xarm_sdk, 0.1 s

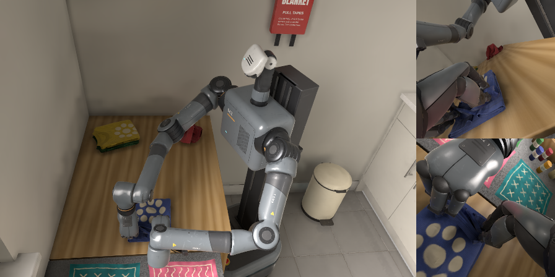R 602 74 40, -18 -43 -89, 31 83 -46, 0, tips 17 33 124, 24 49 124, 6 49 125, -13 48 121. L 494 117 40, -18 -43 -88, 32 83 -47, 0, tips 14 -37 124, 24 -52 125, 6 -52 125, -13 -47 121. Base. Camera 760 823 1156, -39 -65 -65, -89 46 8
right.set_servo_cartesian([601.9, 74.0, 40.2, -152.4, -0.7, 159.1])
right.set_gripper_position(0)
right.move_thumb(16.5, 32.8, 123.6)
right.move_index(23.6, 49.0, 124.5)
right.move_middle(5.6, 48.7, 124.9)
right.move_ring(-12.6, 47.5, 120.7)
left.set_servo_cartesian([494.3, 117.0, 40.3, -152.1, -0.5, 158.8])
left.set_gripper_position(0)
left.move_thumb(14.2, -37.0, 123.6)
left.move_index(23.9, -51.5, 125.2)
left.move_middle(5.6, -52.5, 125.3)
left.move_ring(-12.6, -47.5, 121.3)
base.move(0.0, 0.0, 0.0)

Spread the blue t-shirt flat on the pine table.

right.set_servo_cartesian([601.9, 72.7, 43.0, -152.4, -0.7, 159.1])
right.set_gripper_position(1)
right.move_thumb(21.5, 67.5, 107.9)
right.move_index(21.7, 29.1, 114.8)
right.move_middle(5.6, 38.2, 119.4)
right.move_ring(-13.1, 47.4, 120.7)
left.set_servo_cartesian([493.7, 116.4, 43.1, -152.1, -0.5, 158.8])
left.move_thumb(21.8, -71.8, 106.4)
left.move_index(21.8, -30.7, 114.9)
left.move_middle(5.6, -41.2, 119.1)
left.move_ring(-13.0, -47.2, 121.2)
base.move(-0.1, 0.0, 0.0)
